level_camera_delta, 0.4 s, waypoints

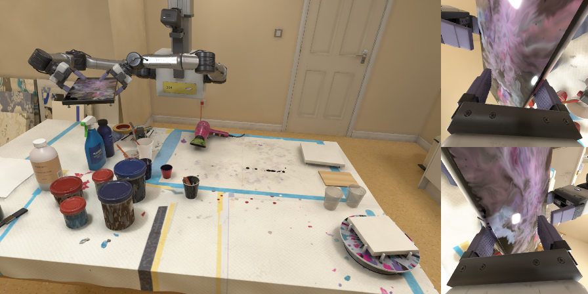R -657 386 1263, 75 64 14, 62 -76 18, 79. L -509 386 1267, -71 64 -30, 62 77 17, 79. Base. Camera 725, 3 48 88, 100 -5 0

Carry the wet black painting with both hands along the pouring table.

R500499499500500500499 L499499499500500500499 B500497494
